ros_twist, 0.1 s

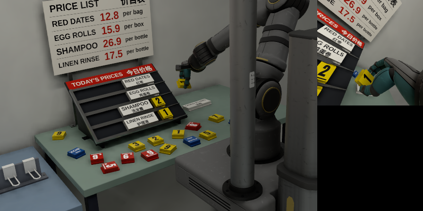R 516 -98 149, 37 0 -93, 86 -38 34, 35, tips 13 15 104, 18 63 105, 3 63 105. Base. Camera -640 706 574, 81 -48 -34, -53 -84 -7

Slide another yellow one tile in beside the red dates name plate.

twist: {linear: {x: 0.135, y: 0.015, z: 0.062}, angular: {x: 0.61, y: -0.31, z: -1.28}}
gripper: {position: 0.021}
thumb: {thumb_x: 0.000, thumb_y: 0.000, thumb_z: 0.000}
index: {index_x: 0.000, index_y: 0.000, index_z: 0.000}
middle: {middle_x: 0.000, middle_y: 0.000, middle_z: 0.000}
cmd_vel: {linear: {x: 0.000, y: 0.000}, angular: {z: 0.00}}
